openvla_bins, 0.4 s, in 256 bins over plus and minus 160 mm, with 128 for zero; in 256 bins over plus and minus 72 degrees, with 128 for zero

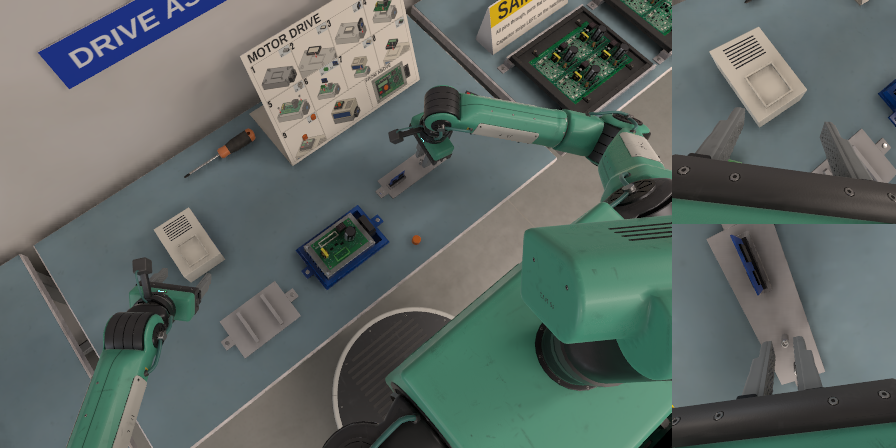R 213 -161 1152, 0 34 94, -45 -84 31, 20. L -303 107 949, 8 -33 94, 99 12 -5, 79. Base. Camera 1064, 1 -34 -94

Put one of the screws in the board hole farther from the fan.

128 128 132 128 128 128 46 128 128 128 128 128 128 183 128 128 128
